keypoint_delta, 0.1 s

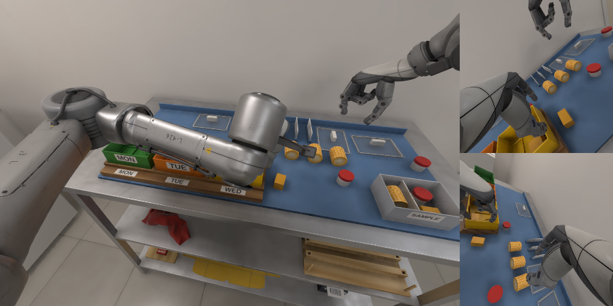R 324 268 445, 0 100 0, -59 0 81, 27, tips 14 21 134, 16 81 135, 7 47 80, -11 43 71. L 114 352 384, 7 98 16, -39 18 -90, 34, tips 13 -16 134, 16 -85 135, 7 -47 80, -11 -44 71. Base. Head 0 42. Camera 486, 0 67 74, 100 0 0

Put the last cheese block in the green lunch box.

R510502501500501500501501501t500499500m500500499r500500499 L528534496499501498502499507t500500499i500500500m500500500r500500500 B500500500
